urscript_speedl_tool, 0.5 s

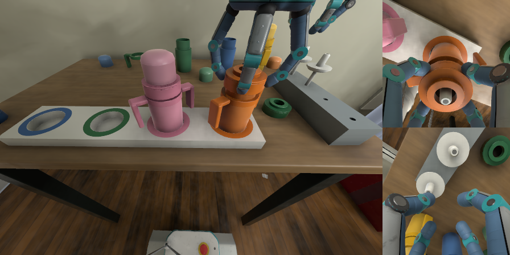R 269 42 370, -1 100 -1, -98 -1 20, 39, tips 0 -26 123, 26 0 123, 0 27 123, -27 0 123. L 83 83 196, 0 100 0, 34 0 94, 53, tips 0 32 122, 33 0 122, 0 -34 122, -34 0 122. Base. Camera 1001, 0 71 71, 100 0 0

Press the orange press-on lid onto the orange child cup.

speedl(in_tool([0.000, 0.000, 0.000, 0.00, 0.00, 0.00]), a=5) # right
rq_move(176) # right
set_thumb([0.000, 0.000, 0.000]) # right
set_index([0.000, 0.000, 0.000]) # right
set_middle([0.000, 0.000, 0.000]) # right
set_ring([0.000, 0.000, 0.000]) # right
speedl(in_tool([0.002, 0.001, 0.038, 0.00, 0.00, 0.00]), a=5) # left
rq_move(177) # left
set_thumb([0.000, 0.000, 0.000]) # left
set_index([0.000, 0.000, 0.002]) # left
set_middle([0.000, 0.000, 0.000]) # left
set_ring([0.000, 0.000, 0.000]) # left
set_base([0.000, 0.000, 0.000])
